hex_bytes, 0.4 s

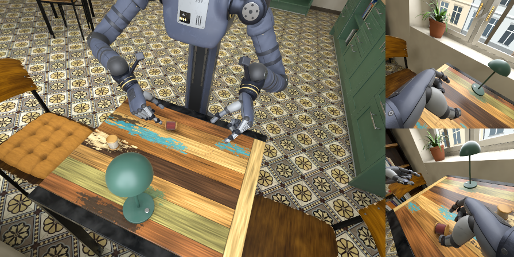R -75 534 554, 74 67 1, 2 0 -100, 44, tips 15 7 124, 15 87 125, 6 44 74, -10 40 66, -22 39 60. L 127 460 425, -75 57 -34, -41 0 91, 48, tips 15 -4 124, 16 -90 126, 6 -44 74, -10 -40 66, -21 -39 60. Camera 1374, 6 74 67, 100 -9 0

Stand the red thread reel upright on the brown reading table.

74F801A0C800800800A7B8008288008017BC8008008008008008008008008008008008008008008008007EA800800800800800800800800800800800800800800800
